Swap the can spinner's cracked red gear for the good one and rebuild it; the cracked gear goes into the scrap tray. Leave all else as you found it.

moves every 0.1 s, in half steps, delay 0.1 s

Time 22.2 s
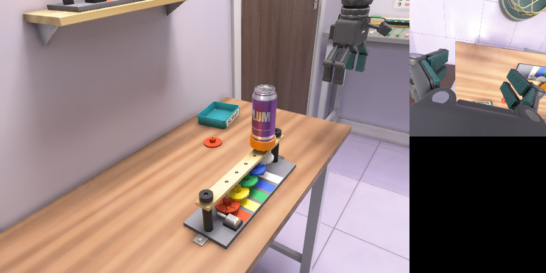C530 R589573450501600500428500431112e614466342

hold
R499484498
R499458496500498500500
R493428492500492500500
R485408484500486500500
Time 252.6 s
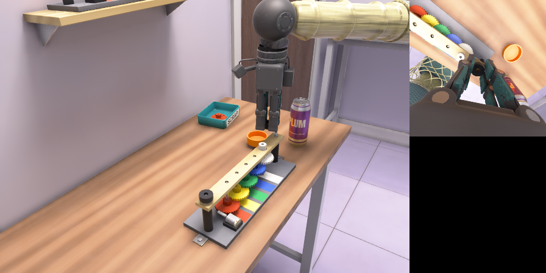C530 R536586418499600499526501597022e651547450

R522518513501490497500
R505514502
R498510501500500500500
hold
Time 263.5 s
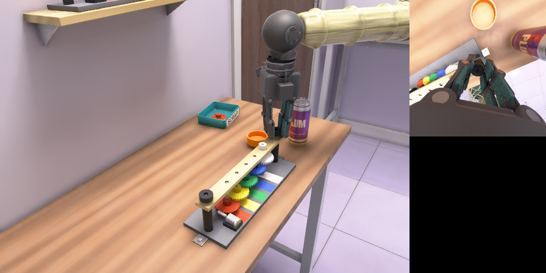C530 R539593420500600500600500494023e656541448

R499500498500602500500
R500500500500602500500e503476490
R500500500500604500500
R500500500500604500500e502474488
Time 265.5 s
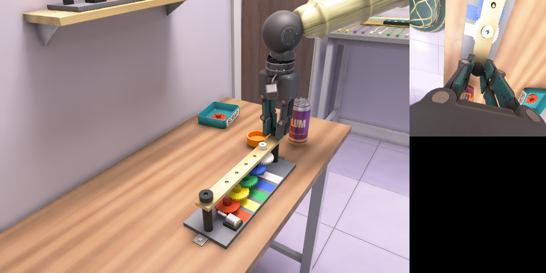C530 R539593420500600500435500576022e655505427

R500500500500522500500
hold
hold
R499500498500500500513
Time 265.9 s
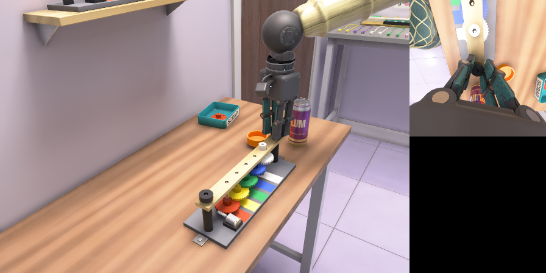C530 R539593420500600500448500585022e655504426

hold
hold
R500498500
R500498500500494500500
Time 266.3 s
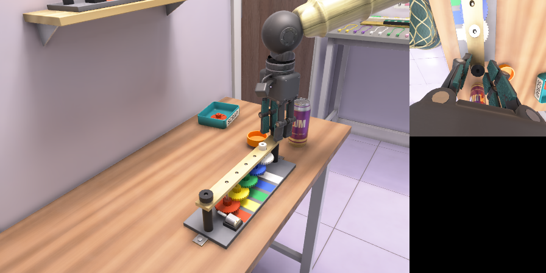C530 R539593420500600500448500585036e655503426

R500500500500470500500
R500500500500442500500e507528523
R500500500500418500500
R500502500500400500500e507544534
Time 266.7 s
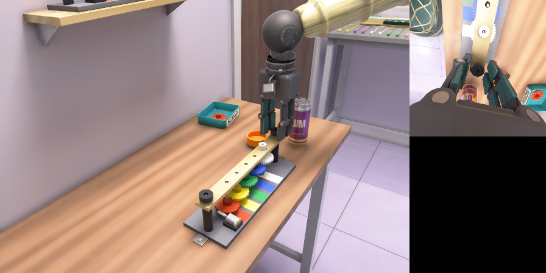C530 R539593420500600500419500559036e656508430

R499500498500392500500
R500500500500392500500e506544530
R500500500500394500500e503544529
R500500500500394500500e501542525
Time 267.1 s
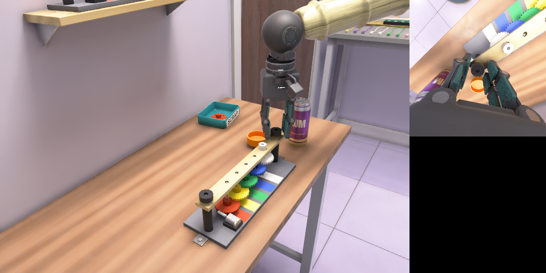C530 R539593420500600500402500482036e657518437

R499500498500392500500
R499500498500392500500e499536520
R499500498500392500500e500538522
R501500502500392500500e499538520
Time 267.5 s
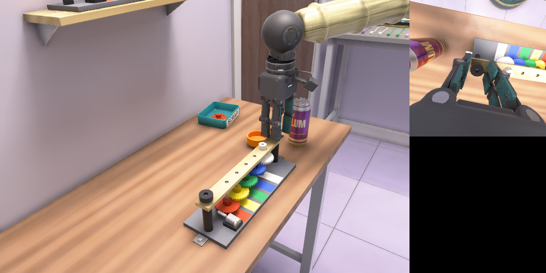C530 R539593420500600500446500416036e657526441

R500500500500392500500
R499500498500392500500e497532514
R499500498500394500500
R500502500500396500500e499530513
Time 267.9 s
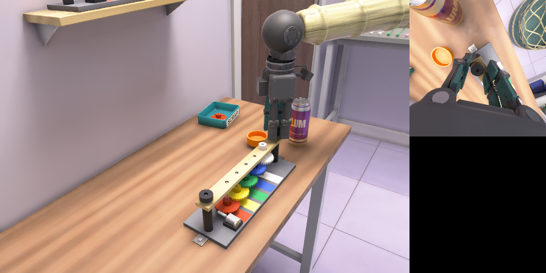C530 R539593420500600500523500403036e657532444

R500500500501398502500e497532514
R500500500500398500500
R499500498500398500500e496526510
R499498498500398500500
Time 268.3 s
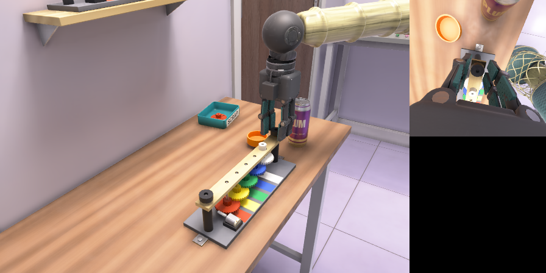C530 R539593420500600500584500446036e656538447

R500500500500396500500e496528510
R497500499501396502500
R499502498500398500500e495526509
R500498500502398499500
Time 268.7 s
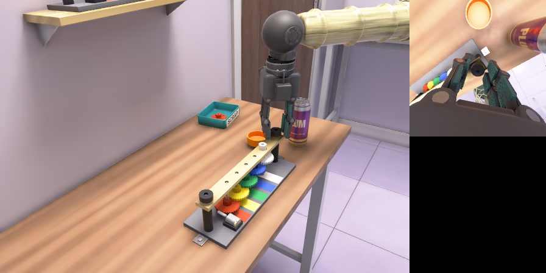C530 R539593420500600500598500521036e655544449

R500500500500398500500e497524508
R499500498500398500500e495528509
R500500500500398500500
R500500500500396500500e496520506
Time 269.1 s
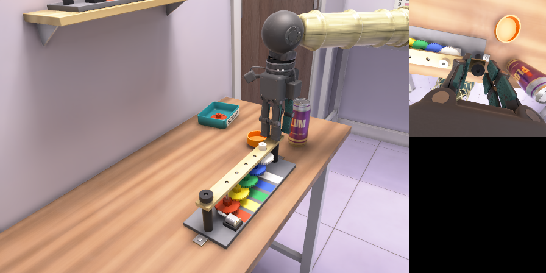C530 R539593420500600500555500583036e655549450

R499500498500404500500
R499500498500420500500e496520506
R500498500500444500500
R500500500500472500500
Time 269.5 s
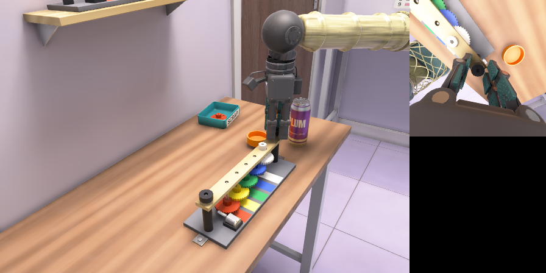C530 R539593420500600500499500600036e654553451

hold
hold
R500500500500502500464
hold
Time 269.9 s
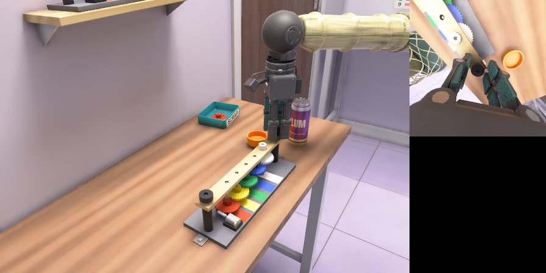C530 R539593420500600500496500600034e654553451

hold
hold
hold
hold
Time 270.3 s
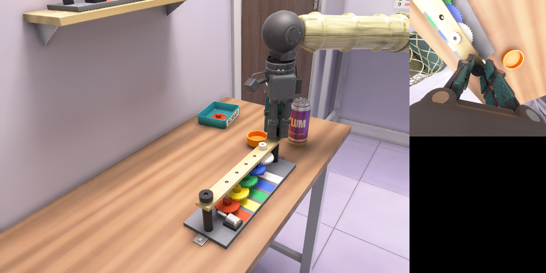C530 R539593420500600500496500600023e654553452

R499498498500512500500
R499500498500538500500
R499500498500564500500e501490497
R500500500500586500500
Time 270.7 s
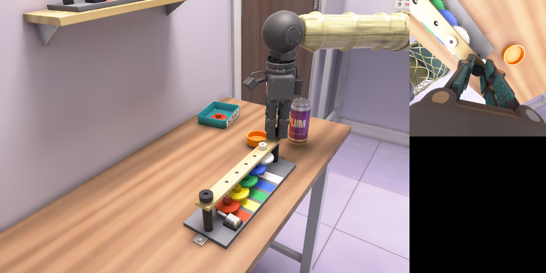C530 R539593420500600500522500597023e654551451

R500500500500598500500e504482494
R499500498500602500500
R499500498500602500500e504480494
R499500498500602500500
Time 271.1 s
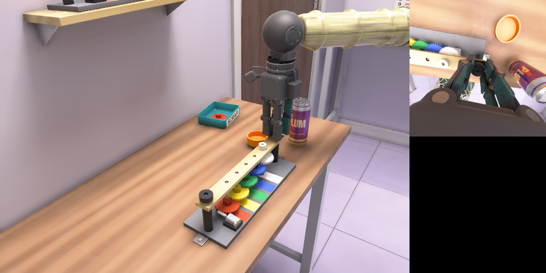C530 R539593420500600500583500556023e655546450

R500500500500604500500e503476492
R499500498500604500500e501480493
R500500500500602500500
R499500498500602500500e501476491
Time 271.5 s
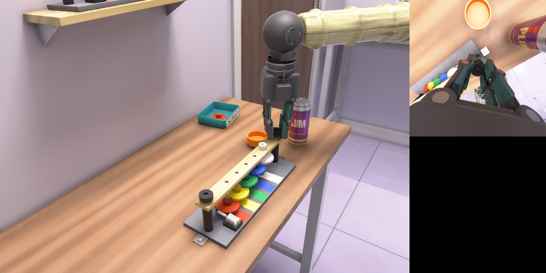C530 R539593420500600500598500482023e656541448

R499500498500604500500
R499500498500602500500e503476490
R499500498500602500500
R500500500500602500500e503476490
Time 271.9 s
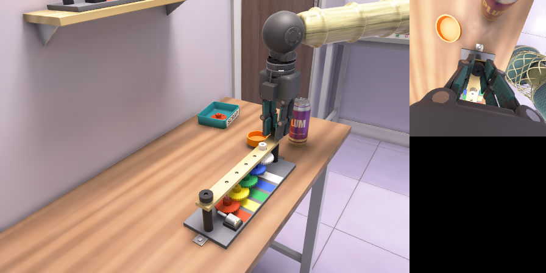C530 R539593420500600500558500418023e657535446

R500500500500604500500
R500500500500606500500e502472488
R499500498500606500500
R499500498498608501500e503470486
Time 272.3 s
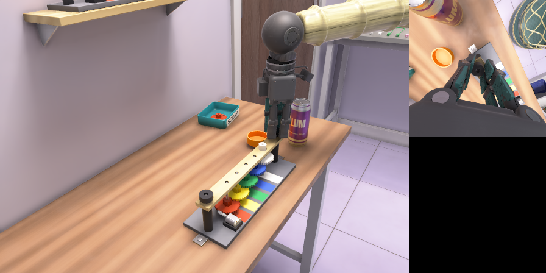C530 R539593420500600501483501402023e657529443

R499500498498608501500e502472484
R500500500500608500500e502468482
R499500498500608500500e502468482
R499500498500608500500
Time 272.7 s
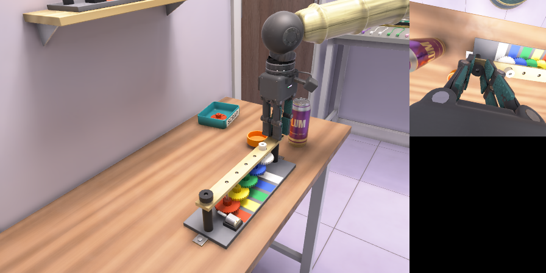C530 R539593420500600500416500445023e657522439

R499500498500608500500e500464478
R499500498500608500500
R499500498500608500500e499462477
R499500498500608500500
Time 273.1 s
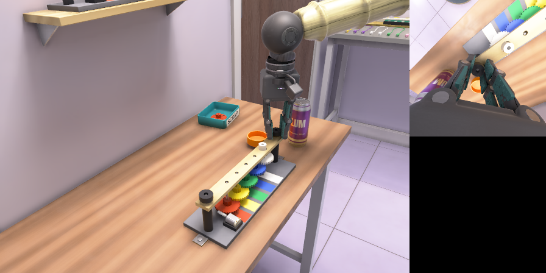C530 R539593420500600500403500523023e656514434

R499500498500606500500e497460471
R499500498500594500500
R499500498500578500500e496470478
R499500498500548500500
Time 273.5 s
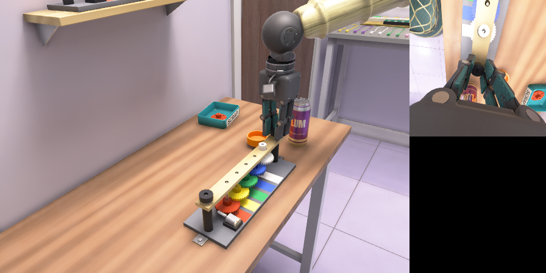C530 R539593420500600500441500581023e655505428

R499500498500518500500
R499500498500504500500
hold
R499500498500500500512
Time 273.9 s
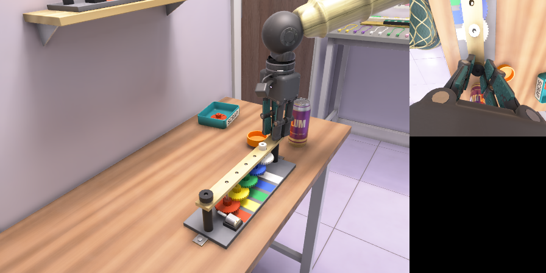C530 R539593420500600500448500586023e655504427

hold
hold
R500498500
R500498500500498500500
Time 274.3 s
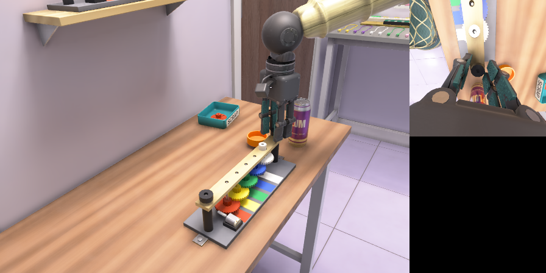C530 R539593420500600500448500586035e655504427

R500498500500480500500
R500500500500454500500e504522516
R500500500500426500500e506534526
R500502500500404500500e506542532
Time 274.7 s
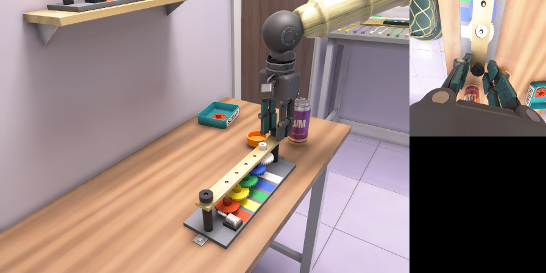C530 R539593420500600499423501564035e656509430

R500500500500394500500e504542531
R499500498500394500500e503542529
R500500500500394500500
R500500500500392500500e503540525
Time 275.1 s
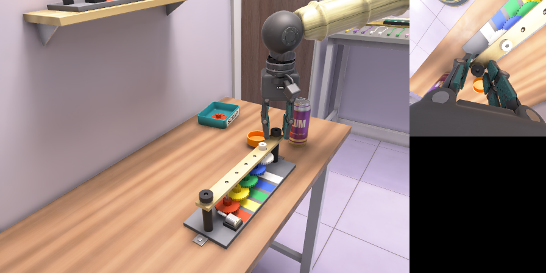C530 R539593420500600500400500490035e657517436

R499500498500392500500
R500502500500392500500e500538522
R499500498500392500500e500540522
R500500500501392502500
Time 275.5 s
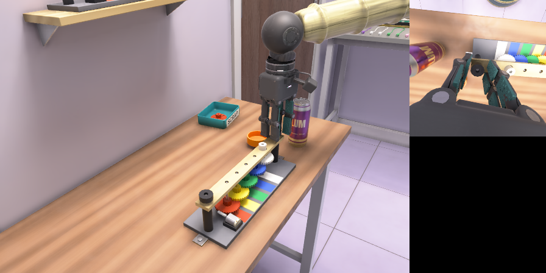C530 R539593420500600500439500421035e657526441

R500500500500392500500e498532516
R499500498502392499500
R497500499500394500500e498532516
R500500500500396500500
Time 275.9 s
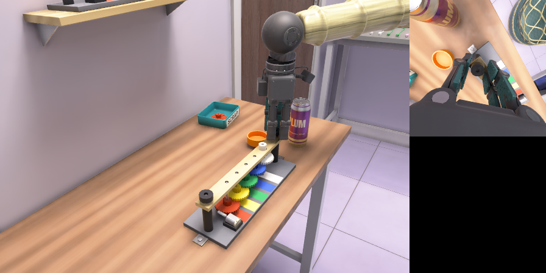C530 R539593419500600500515500401035e657532444

R500500500500398500500e499532513
R499500498500398500500
R499500498500396500500e498528512
R500498500500396500500
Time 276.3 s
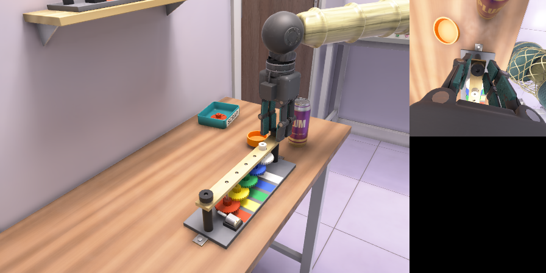C530 R539593420500600500580500440035e656538447

R500500500500398500500e496528510
R497500499500398500500
R500502500500398500500e495526509
R500500500501398502500
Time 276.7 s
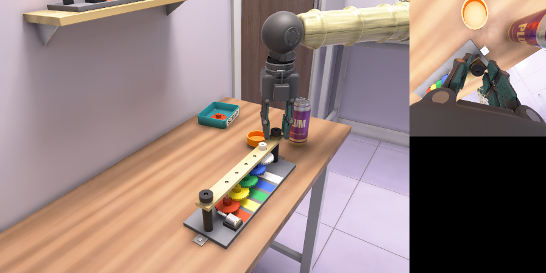C530 R539593420500600500599500513035e655544449

R500500500500396500500e497526508
R499498498500396500500
R499500498500398500500e497524508
R500500500500398500500
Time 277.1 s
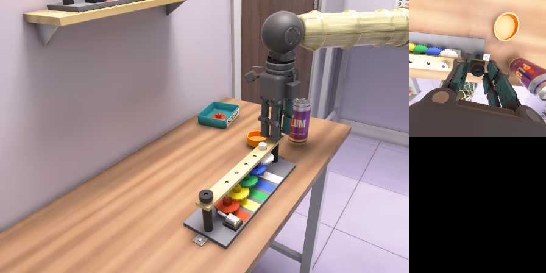C530 R539593420500600500561500579035e655549450

R500500500500400500500e494524507
R499500498500414500500
R499500498500432500500
R500500500500460500500
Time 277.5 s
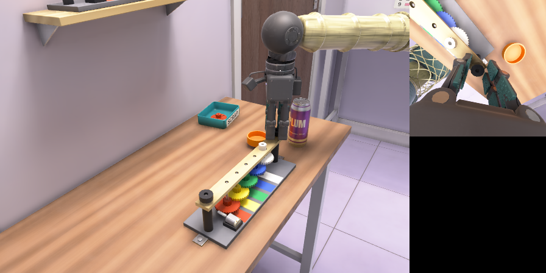C530 R539593420500600499502501600035e654552451

Re499510503
hold
R499500498500502500465
R499498498
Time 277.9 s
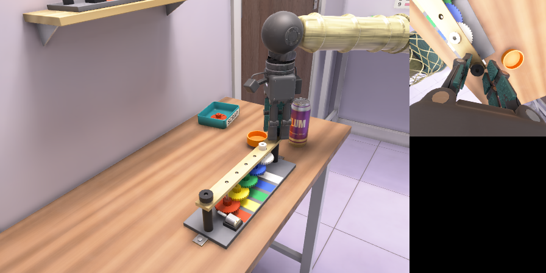C530 R539593420500600499496501600032e654553452

hold
hold
R500500500500504500500
R500500500500526500500
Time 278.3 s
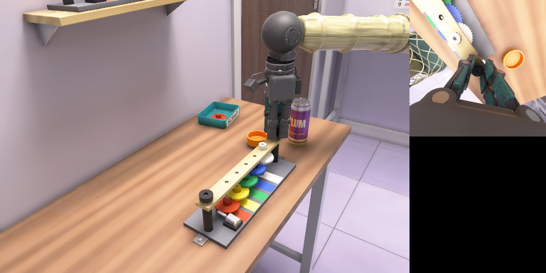C530 R539593420500600499497501600022e654553452

R500500500500554500500
R500500500500578500500e505484496
R500500500500594500500e503488497
R500500500500602500500
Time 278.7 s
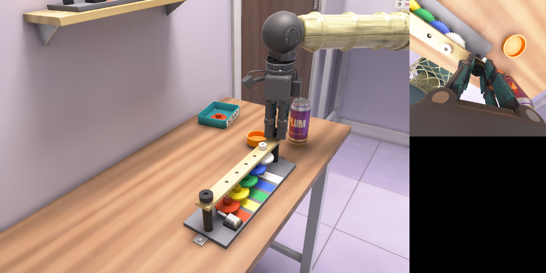C530 R539593420500600499549500587022e654550451

R500500500500602500500e504480494
R499500498500602500500
R499500498500604500500e503476492
R499500498500604500500
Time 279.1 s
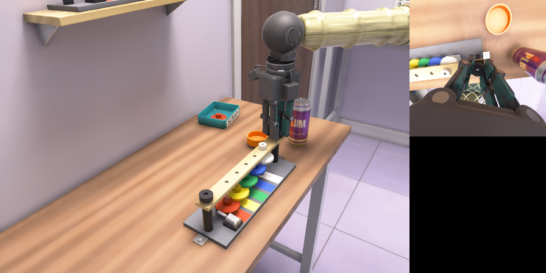C530 R539593420500600500596500528022e655545449

R500500500500602500500e503478492
R500500500500602500500
R500500500500604500500e503478492
R499500498500604500500
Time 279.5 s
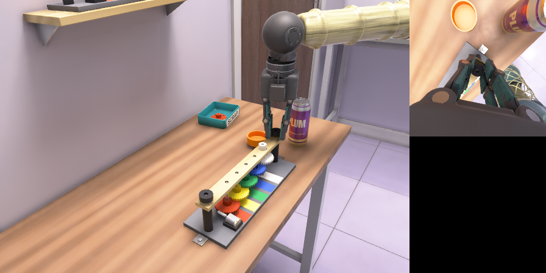C530 R539593420500600500588500452022e656540447

R499500498500602500500e501476491
R499500498500602500500
R500500500500602500500e502476488
R500500500500602500500
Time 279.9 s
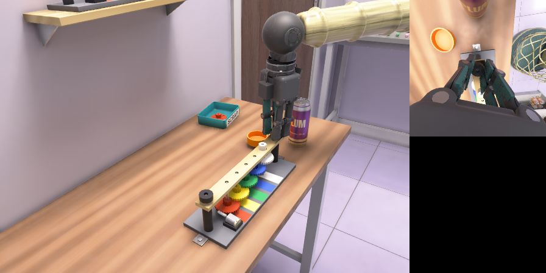C530 R539593420500600501530501405022e657534445

R500500500498604501500e502474488
R500500500498604501500
R500500500498606501500e501472487
R500500500500608500500e501474487
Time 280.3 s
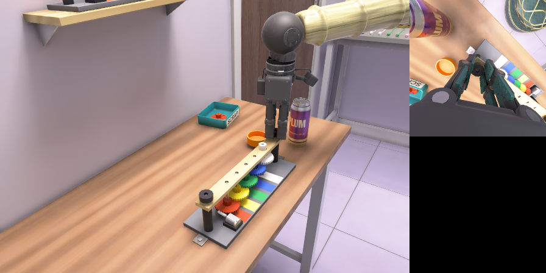C530 R539593420500600500454501411022e657527442

R500500500500608500500
R500500500498608501500e501466480
R500500500500608500500e502468482
R500500500500608500500
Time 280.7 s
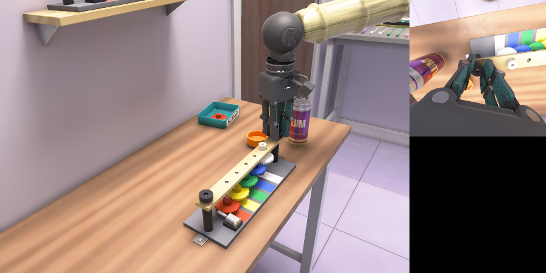C530 R539593420501600500404501473022e657520438

R500500500500608500500e499462477
R500500500500608500500
R500500500500608500500e498462473
R500500500500602500500
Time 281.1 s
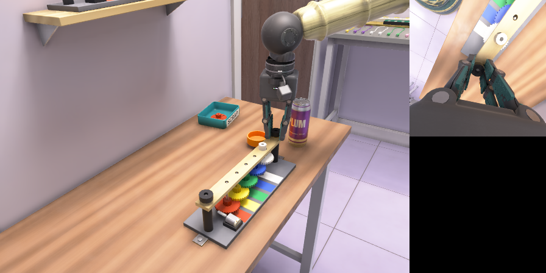C530 R539594420501600500414501551022e656511432

R500500500500586500500e497466475
R500500500500564500500
R500500500500534500500
hold
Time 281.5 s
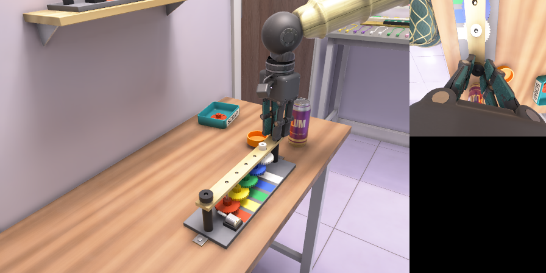C530 R539594420500600499448501585022e655505428

hold
hold
hold
R500500500501500502513
hold
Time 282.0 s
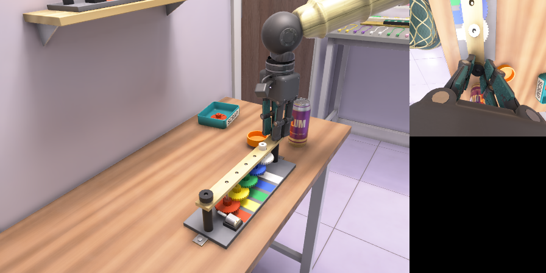C530 R539594420500600499448501586024e655505428

hold
R499498498502498499500
R499498498502492499500
R499500498500470500500e501518514
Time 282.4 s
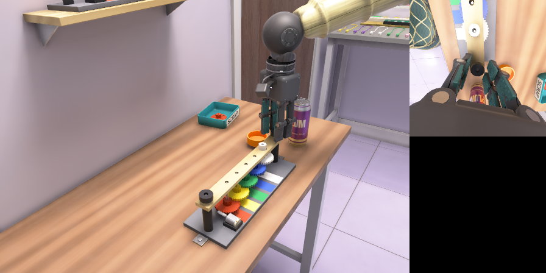C530 R539593420500600500446500584035e655505428

R500500500500446500500
R501502502500422500500e504536526
R499500498500406500500e505542528
R499500498500402500500e503542529
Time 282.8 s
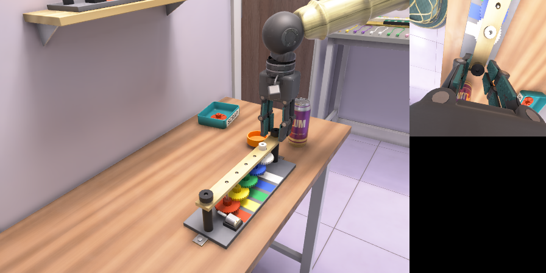C530 R539594420500600500410500544035e657512433

R500500500500402500500
R499500498500402500500e501536523
R499500498502402499500
R500500500500400500500e499536520
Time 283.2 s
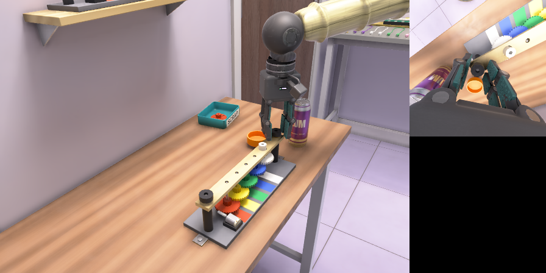C530 R539594420500600500404500472035e657520438

R499498498500400500500e500538522
R500500500500402500500
R500502500500402500500e498532516
R499500498500402500500
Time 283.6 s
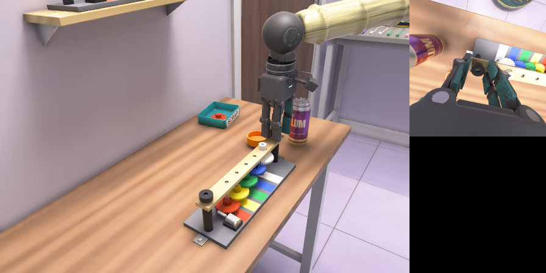C530 R539593420500600500449500414035e657527442

R500500500502402499500e497530514
R500498500502402499500
R499500498500400500500e497532514
R497500499500400500500
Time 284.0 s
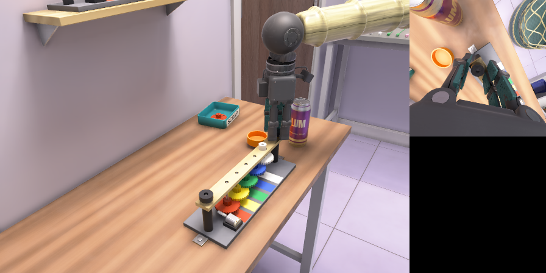C530 R539593420500600500521500402035e657533445

R500502500500406500500e498528512
R500500500500422500500
R500500500500442500500
R499498498500470500500
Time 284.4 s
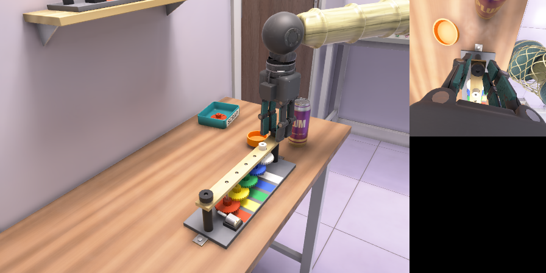C530 R539594420500600500572500430035e656538447

R499500498
hold
R500500500500500500465
hold
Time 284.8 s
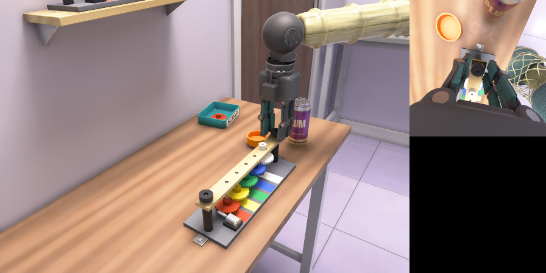C530 R539594420500600500574500433033e656538447

hold
hold
R500498500500508500500e499504503
R500498500500528500500e497498499
